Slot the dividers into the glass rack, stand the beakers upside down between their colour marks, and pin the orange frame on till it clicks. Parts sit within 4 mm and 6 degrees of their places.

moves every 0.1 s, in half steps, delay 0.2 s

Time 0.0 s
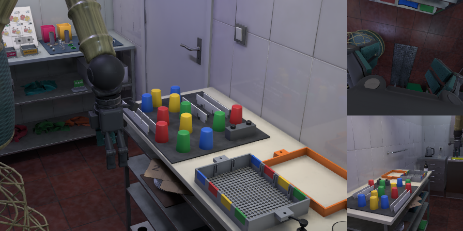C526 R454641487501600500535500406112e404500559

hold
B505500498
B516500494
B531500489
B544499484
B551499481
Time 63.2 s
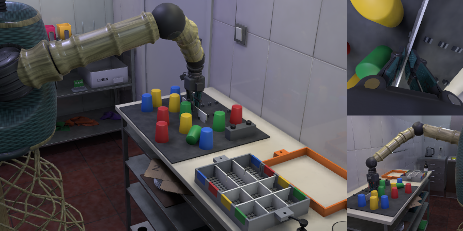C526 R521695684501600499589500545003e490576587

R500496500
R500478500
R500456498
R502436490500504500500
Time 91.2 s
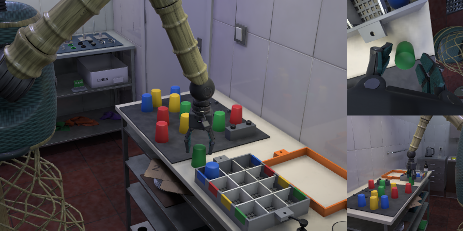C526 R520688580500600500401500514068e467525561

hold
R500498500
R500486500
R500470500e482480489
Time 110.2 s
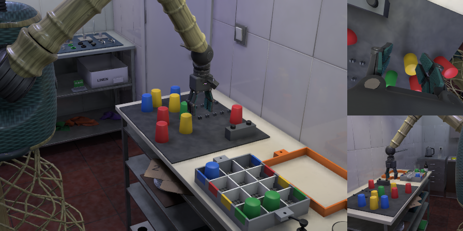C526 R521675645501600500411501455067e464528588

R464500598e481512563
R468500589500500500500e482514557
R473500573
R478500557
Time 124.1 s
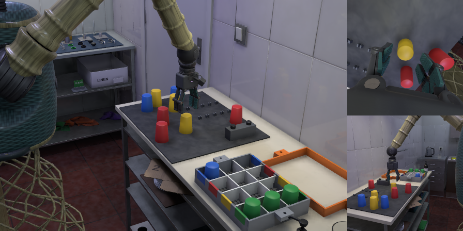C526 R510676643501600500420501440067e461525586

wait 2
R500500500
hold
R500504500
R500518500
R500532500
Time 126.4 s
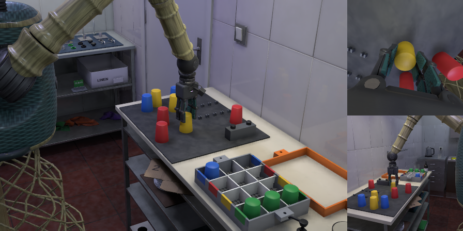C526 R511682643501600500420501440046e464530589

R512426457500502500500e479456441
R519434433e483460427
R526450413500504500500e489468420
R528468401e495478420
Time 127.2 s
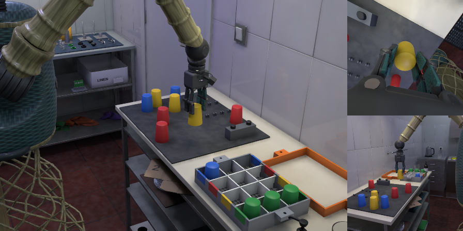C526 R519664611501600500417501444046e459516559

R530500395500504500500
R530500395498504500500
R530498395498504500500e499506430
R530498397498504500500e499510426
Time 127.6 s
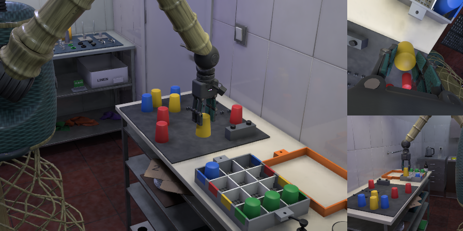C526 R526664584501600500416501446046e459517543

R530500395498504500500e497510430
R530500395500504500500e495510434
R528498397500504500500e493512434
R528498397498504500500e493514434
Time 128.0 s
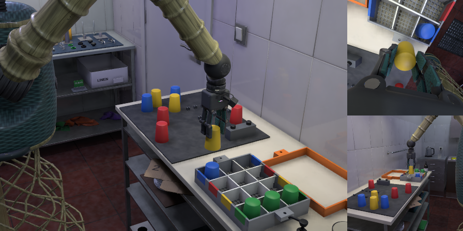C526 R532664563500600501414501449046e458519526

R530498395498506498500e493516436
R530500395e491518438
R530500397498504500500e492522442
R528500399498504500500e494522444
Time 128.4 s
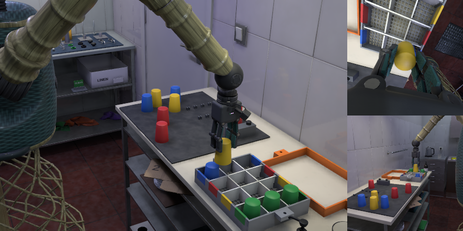C526 R539664537500600501412501452046e457523511

R524506409498504500500e498522452
R521514423
R516530445500502500500
R511538466500502498500
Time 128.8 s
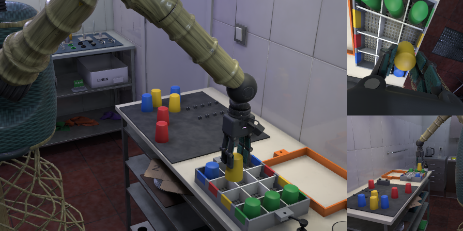C526 R544666519500600500411500454046e456529499

R505534484
R500522496
R498510502
hold
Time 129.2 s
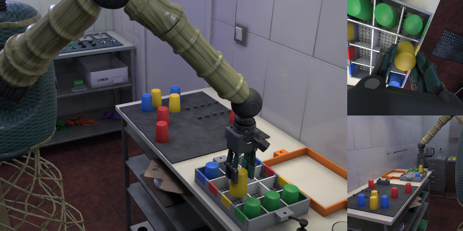C526 R545674514501600500411501455046e459534497

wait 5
R498498502
hold
hold
R498514502
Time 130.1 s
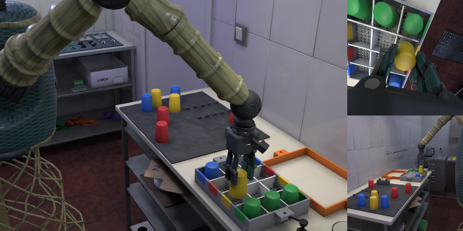C526 R545674514501600500411501455046e459533498

R498532502e516520499
R500550502e522530499
R500556502e526532503
R500544502e522526503
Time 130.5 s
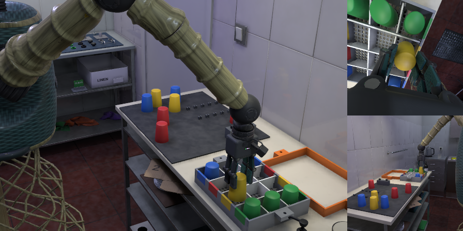C526 R545680515501600500411501455046e462537498

R500526502
R498512502
R498508500
hold
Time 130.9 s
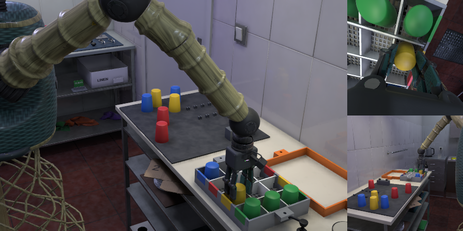C526 R545687515501600500411501455046e466541499

R500500500500500500511
hold
hold
hold
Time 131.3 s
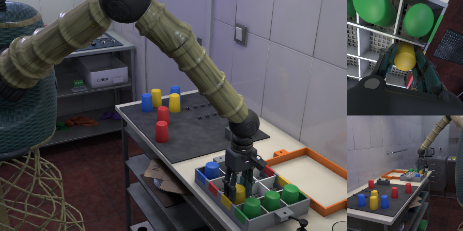C526 R545688515501600500411501455057e466542499

hold
hold
R498476502
R498452504
R495448514
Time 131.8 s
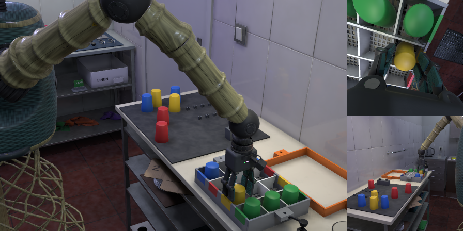C526 R545686515501600500411501455057e465540498

R491458530
R486472557e493474526
R481482579500498502500e500474540
R474488593500496502500e506474556
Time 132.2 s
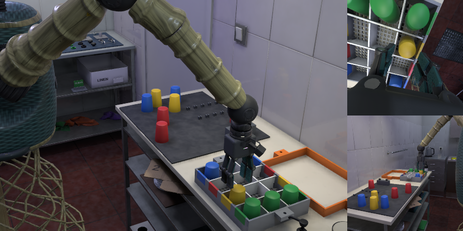C526 R544677521501600500411501455057e462534502

R472494601500496500510e509476564
R470498605e509480566
R472500605500498500500e509482566
R472498605500496500500e509484568
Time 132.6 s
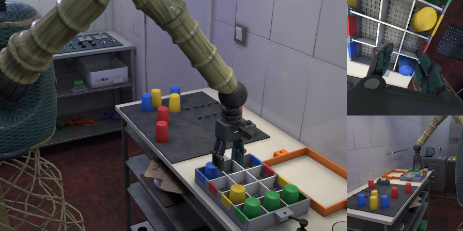C526 R537676546501600500412501453067e463528516

R472500603e507486568
R472498603502498500500e507488568
R472498603502496500500e505490568
R472500603e505492570
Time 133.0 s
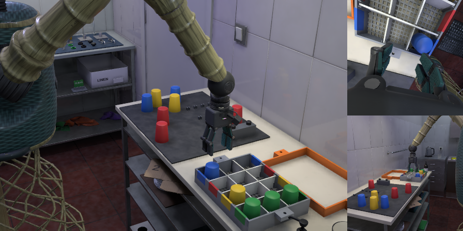C526 R531675569501600500413501451067e465525532

R472502605500498502500e503496570
R472500605500496502500e501496570
R472498603e499496570
R472498601502498500500e497496570
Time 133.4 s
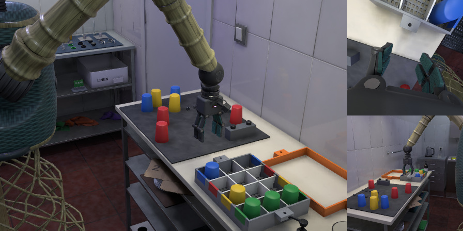C526 R526676589500600499414500449067e466523549

R472500603502498500500e497500570
R472500603500496500500e495504570
R472500603e493506568
R472500603502498500500e493506568
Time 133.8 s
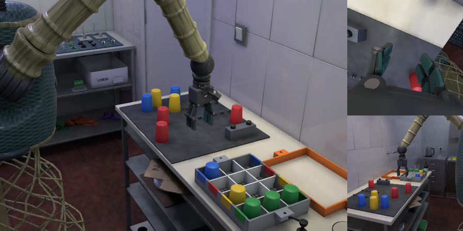C526 R520676612501600499415500447067e464523566

R474498603502496500500e491506568
R472500603e491510568
R472500603500496500500e489512567
R472500605e487514567
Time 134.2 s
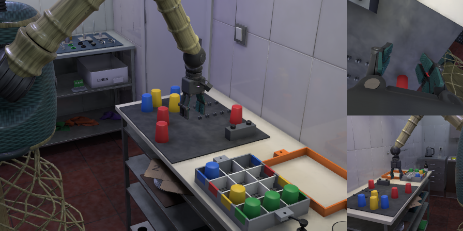C526 R514676635500600500416500445067e462525582

R472500603502498500500e487516567
R472500603502498500500e487516565
R474498603502496500500e487518563
R472500603e485522563
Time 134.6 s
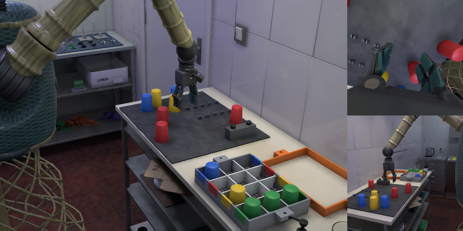C526 R509676658501600500418500443067e459528597

R474502601500498500500e485524563
R474500597500498500500e484526559
R476500589502496500500e486524551
R479500575e503526528
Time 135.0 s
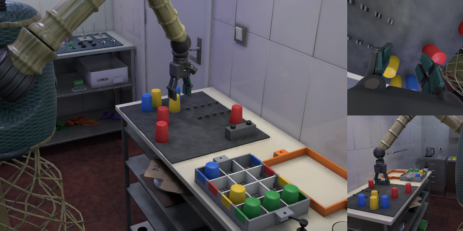C526 R502676683500600499419500441067e455533611

R484500559e513524513
R492500538e510518508
R493500524e508512502
R496500510500498500500e506506498
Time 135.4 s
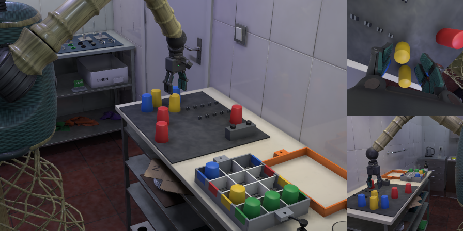C526 R499676695500600500419500441067e456538616

Re502502498
R500498500
hold
R500502500
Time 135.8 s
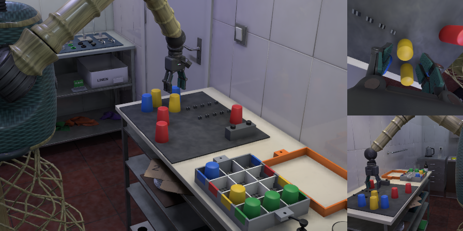C526 R499676696500600500420500440067e457539616

R500518500
R500534500e512520507
R500542500e522528501
R500542500e528532495
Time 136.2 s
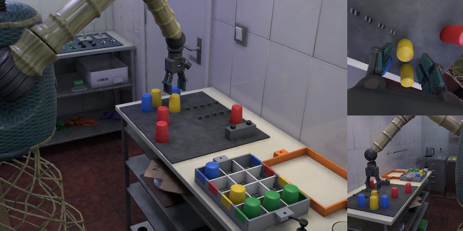C526 R499681696500600500420500440067e458542617

R500532500e520524495
R500520500e510514500
R498508500
hold
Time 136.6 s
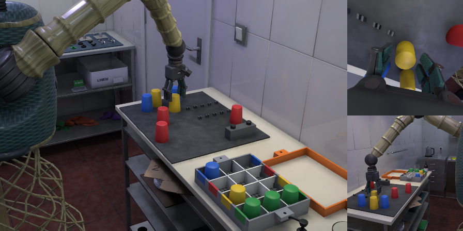C526 R499687696500600500420500440067e463547617

hold
R500500500500500500476
hold
hold
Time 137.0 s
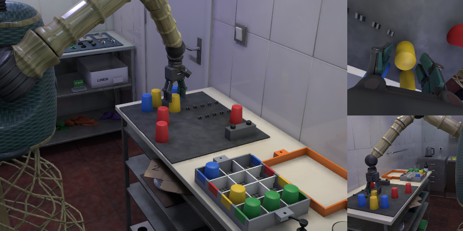C526 R499687696500600500420500440062e463547617

hold
R500498500
R500486500
R500470498
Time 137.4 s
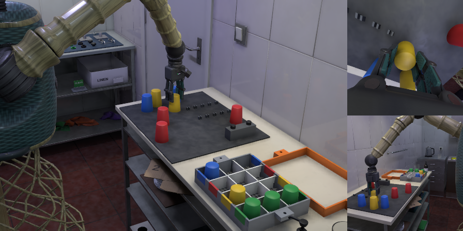C526 R499687696500600500420500440045e462547617

R504450490
R509438476
R518442451500502500500e502456446
R527454429e509460432
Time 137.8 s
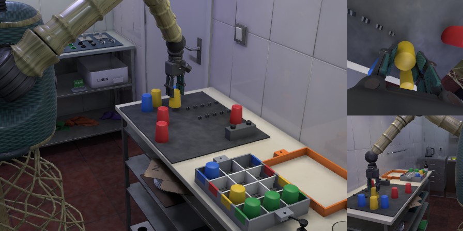C526 R500677693501600500420500440045e461540613

R534474410500502500500e513468429
R538488402500504500500e515474427
R538494398e517478427
R536496398500502500500e517482429
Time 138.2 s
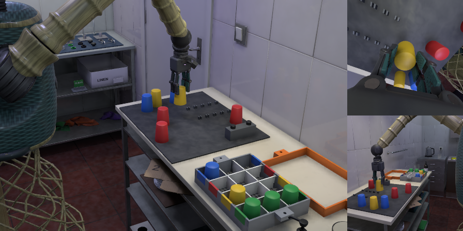C526 R508670672501600500418501442045e463533597

R536500398500504500500e515486429
R538500398498504500500e515490431
R538500400e513492429
R538498400498502500500e511492429
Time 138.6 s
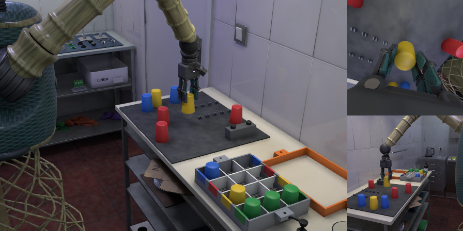C526 R515670652501600501417501444045e467529581

R536498398500504500500e509494430
R536498398500504500500e507494428
R536500398e507498430
R538500400498502500500e507500430
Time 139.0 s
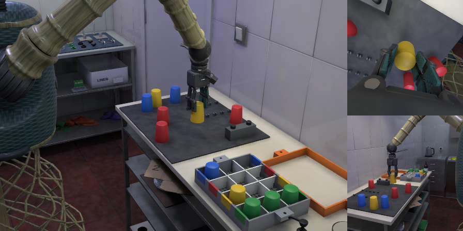C526 R523670629501600501416501446045e469528564

R538500400498504500500e505502430
R538498398e503504430
R538498398500504500500e501506428
R538498398e499508430
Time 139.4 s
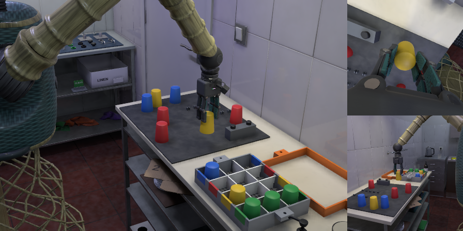C526 R532670607500600500415500447045e470528547

R536500400498502500500e499510432
R536498400498504500500e497512432
R538498398e497512434
R538500400500502498500e495514434
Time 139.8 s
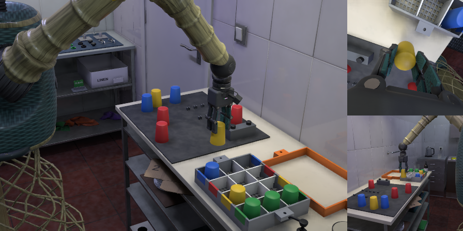C526 R541670581500600500413500450045e470531531

R538500400498502498500e495516436
R536498400498504500500
R536498398
R538498400500504500500e493522440
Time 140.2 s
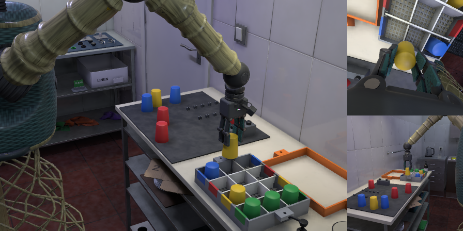C526 R548670561500600500413500452045e469535516

R538498400e493526440
R536500402498502498500e494526448
R532500409498502498500e494524456
R529500421e496522462
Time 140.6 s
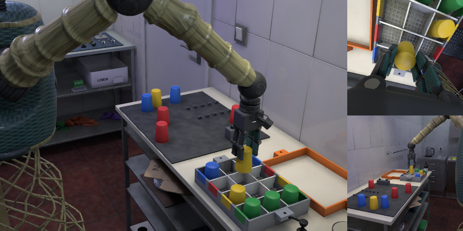C526 R556671539500600500412500453045e467540503

R523506439500502500500e501522472
R516514457e505520484
R509518476498502500500e506516494
R504514492
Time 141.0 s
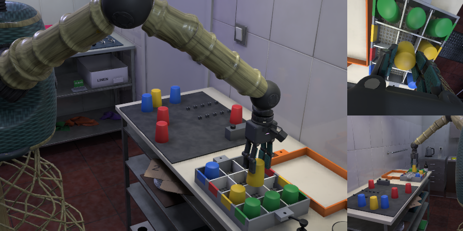C526 R561672524500600501411500454045e467546496

R498508500
hold
hold
hold
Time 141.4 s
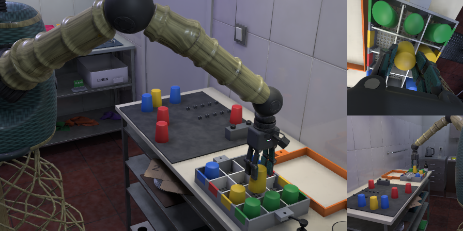C526 R562675523500600500411500455045e468547496

R500514502
R500530502
R498544502
R498548502
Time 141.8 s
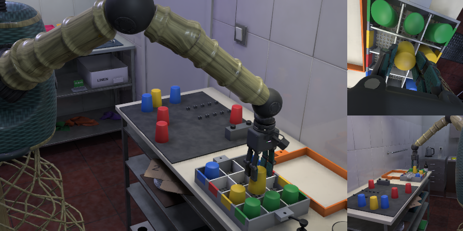C526 R562678523500600500411500455045e470549497

R498540500e514524497
R500524500
R498512502
R498506502
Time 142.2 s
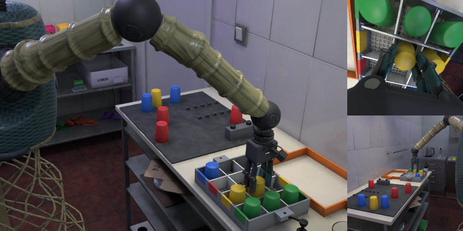C526 R562687523500600500411500455045e473553497

R500502502
R500502502500500498511
hold
hold
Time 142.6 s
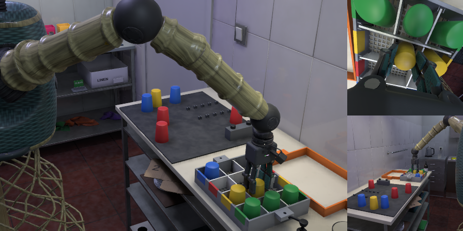C526 R562688523500600500411500455047e473554498

hold
R498496500
hold
hold
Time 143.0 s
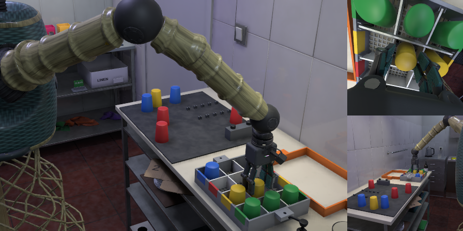C526 R562688523501600500411501455056e473554498

hold
R500476502
R498452504
R491444512500498500500
R479454525
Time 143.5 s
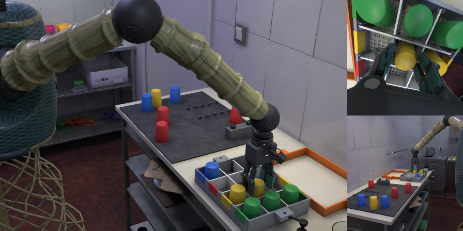C526 R562685523501600500411501455056e471550497

R466470545500496502500e482468509
R451482564500494502500e485466515
R441490575500492500500e487462527
R435494583500492500510e492462536
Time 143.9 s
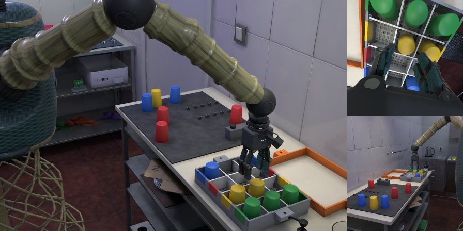C526 R555676532500600500412500452056e467543499

R434498587500492500500e494464540
R436500587500492500500e496468542
R436500585500492502500
R434498585500490502500
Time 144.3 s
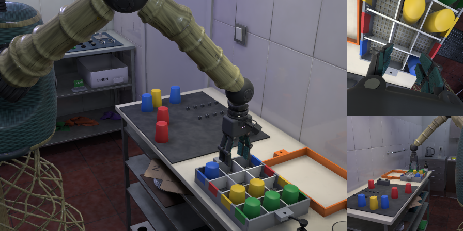C526 R542675549501600500415501447066e466534509

R434498585502490502500e494472550
R434500585502492500500e496476548
R435500583500492500500e496476554
R436498585500492502500e497476560
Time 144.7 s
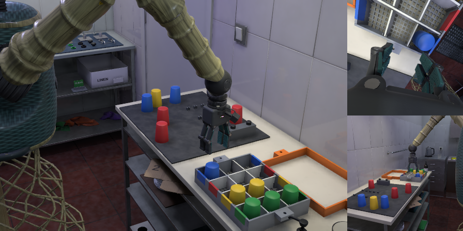C526 R526676570501600500419501441066e464527521

R436498585500492502500e495478562
R436498585502492500500e493480562
R434500585502492500500e493482564
R433500583500490502500
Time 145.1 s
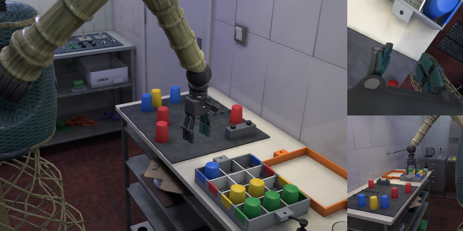C526 R514675586501600499422500437066e463522536

R435500583500490502500
R436500585502492500500e489486569
R439500581502492500500
R445500570500492502500
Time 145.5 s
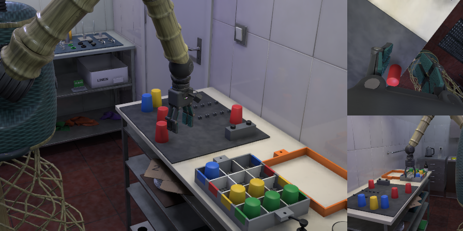C526 R498675607501600500427501431066e460518553

R454500560500494502500
R462500550502496500500e491498534
R475500531e497500520
R485500517502498502500e499500512
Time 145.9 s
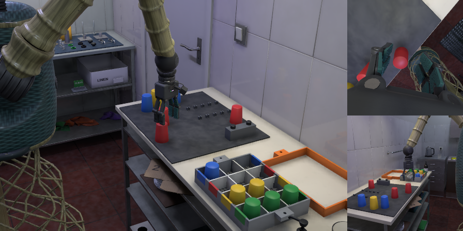C526 R487676621501600500431501428066e457516566

R494502508e500502504
R498502504500500500500e502502500
hold
hold
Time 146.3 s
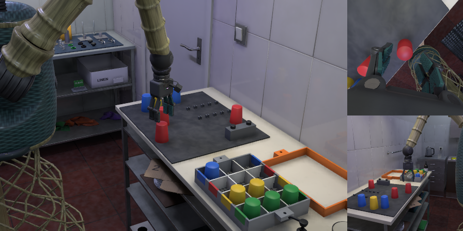C526 R485676624501600500431501427066e457516568

hold
hold
R500500500
R502500498
hold
